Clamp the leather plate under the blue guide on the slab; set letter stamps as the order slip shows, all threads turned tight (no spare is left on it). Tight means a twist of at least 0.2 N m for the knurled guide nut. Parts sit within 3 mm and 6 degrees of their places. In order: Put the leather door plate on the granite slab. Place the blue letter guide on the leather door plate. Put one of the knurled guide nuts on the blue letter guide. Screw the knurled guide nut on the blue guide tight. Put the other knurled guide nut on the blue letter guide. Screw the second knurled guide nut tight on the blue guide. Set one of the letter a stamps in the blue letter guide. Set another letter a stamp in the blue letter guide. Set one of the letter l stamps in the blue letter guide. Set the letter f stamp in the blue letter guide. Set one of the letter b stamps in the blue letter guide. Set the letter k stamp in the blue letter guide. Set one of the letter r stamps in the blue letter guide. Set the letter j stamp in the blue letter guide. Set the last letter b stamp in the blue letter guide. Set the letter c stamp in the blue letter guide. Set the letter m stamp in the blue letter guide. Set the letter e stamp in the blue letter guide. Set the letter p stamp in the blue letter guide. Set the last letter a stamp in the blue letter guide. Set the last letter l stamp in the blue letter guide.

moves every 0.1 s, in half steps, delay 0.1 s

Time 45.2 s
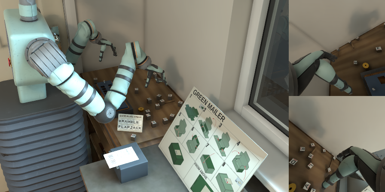C533 R513694567505600491598497519053t513493604i513581606m505537562e460693513 L452692634505600493430498428081t512510603i520411604m505411605e387705618

R440534574504432503500
R435536581504424503500t500505499i500494499
R432538584503422505500t500503498i500490499
R432538584503420507500t500507499
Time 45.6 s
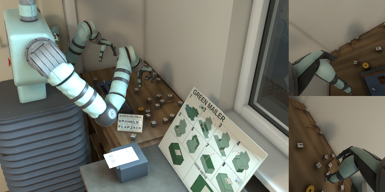C533 R501701583507600495576498564036t513505605i513571606m505537562e462692507 L452692634505600493430498428081t512510603i520411604m505411605e387705618

R432538584503420507500t500510500
R432538586503420505500t500502500i500497500
R432538586503420505500t500505500i500492500m500500498
R432538586501420506500t500502500i500500501m499500500
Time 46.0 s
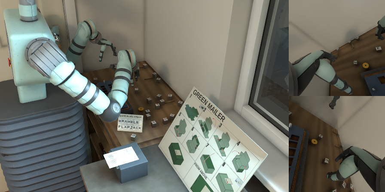C533 R486711602504600499527500596026t513511605i513563605m505537562e465689510 L452692634505600493430498428081t512510603i520411604m505411605e387705618

R434536585499422506500t500503500i500498500m500500501
R437532581501428506500i500504500m500500501
R444530570501438504500e506466576
R465530543500458502500e502476553
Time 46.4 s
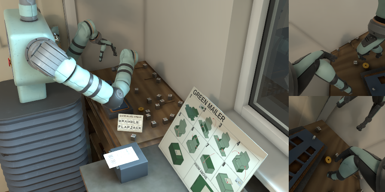C533 R472719620500600500471500596023t513514605i513562605m505536562e467684525 L452692634505600493430498428081t512510603i520411604m505411605e387705618

R483528520500480500500e493494529
R491516507502492500500e492500513
hold
hold
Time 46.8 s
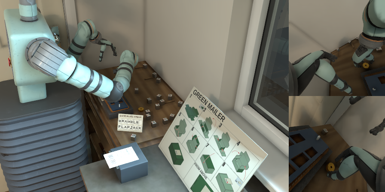C533 R468724624500600500458500591023t513514605i513564605m505536562e467681533 L452692634505600493430498428081t512510603i520411604m505411605e387705618

hold
hold
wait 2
R500506498t500506500i500495500
R500516500500502500500
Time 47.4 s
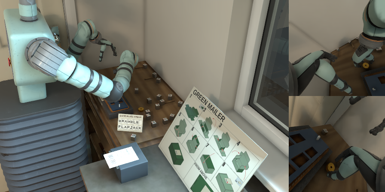C533 R469724624500600500458500591023t513514605i513564605m505536562e467681533 L452692634505600493430498428081t512510603i520411604m505411605e387705618

R498520500i500495500
R498518500t499505500i499495500
R500510498t499505500i499495500
Rt500505500i500495500
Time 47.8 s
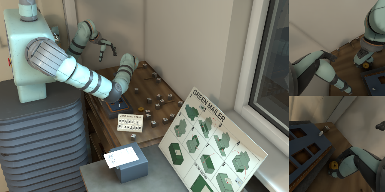C533 R469729625500600500458500591014t513521605i513558605m505536562e465682534 L452692634505600493430498428081t512510603i520411604m505411605e387705618

R498498498t500503499i501497499
Rt500508498i501492498m500500499
Rt501513496i502487496m500500497
Rt501514496i502486496
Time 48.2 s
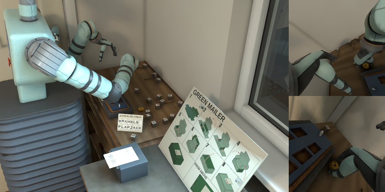C533 R469729625500600500458500591012t513522605i513557605m505536562e465682534 L452692634505600493430498428081t512510603i520411604m505411605e387705618

Ri502486496m500500497
Rm500500497
R498494498
R499476496m500500497
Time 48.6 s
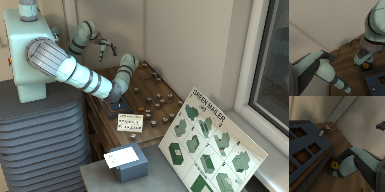C533 R469729625500600500458500591011t513523604i513556605m505537558e465682534 L452692634505600493430498428081t512510603i520411604m505411605e387705618

R499454494
R500446476
R500448451m500500498
R501460417
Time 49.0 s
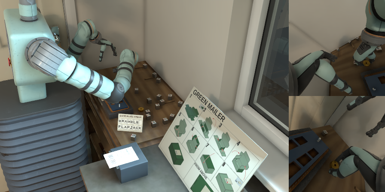C533 R469720621500600500459500591011t513523604i513556605m505537555e468681530 L452692634505600493430498428081t512510603i520411604m505411605e387705618

R503472389
R501480377m500501498
R501484375e500504385
R501486377498500502500e492500383
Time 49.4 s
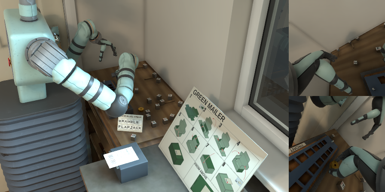C533 R470715597501600501459500591011t513523604i513556605m505537553e472682509 L452692634505600493430498428081t512510603i520411604m505411605e387705618

R501488377
R500490383
R500492395
R500500425
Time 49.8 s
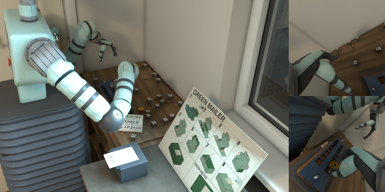C533 R471712571500600500459500591011t513523604i513556605m505538552e470680483 L452692634505600493430498428081t512510603i520411604m505411605e387705618

R501506458
R499506484
R499500496
hold
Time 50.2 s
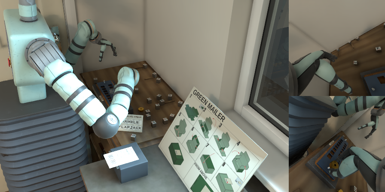C533 R471714563500600500459500591011t513523604i513556605m505538552e467678473 L452692634505600493430498428081t512510603i520411604m505411605e387705618

hold
R498498500500502500500
hold
hold
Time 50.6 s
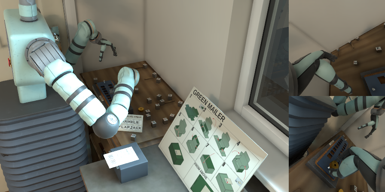C533 R471714563500600500460500591011t513523604i513556605m505538552e467678473 L452692634505600493430498428081t512510603i520411604m505411605e387705618

hold
R498496502
R498498502502500500500e493508503
R498504502504500501500
R496508499504500501500
R496508499504500499500
